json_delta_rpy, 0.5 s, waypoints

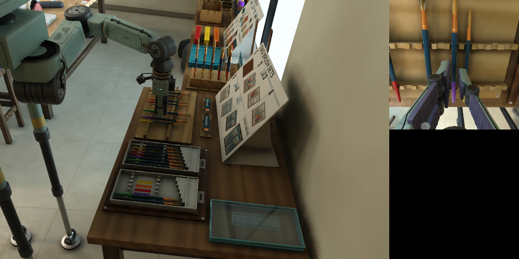R 542 190 856, 0 -1 -100, 1 -100 1, 11. Base. Camera 661 -756 1517, 1 79 -61, 99 6 10

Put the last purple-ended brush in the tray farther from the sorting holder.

{"arm": {"position": {"x": 1.1, "y": 0.3, "z": -17.4}, "rotation": {"roll": 0.3, "pitch": -0.1, "yaw": 0.0}}}
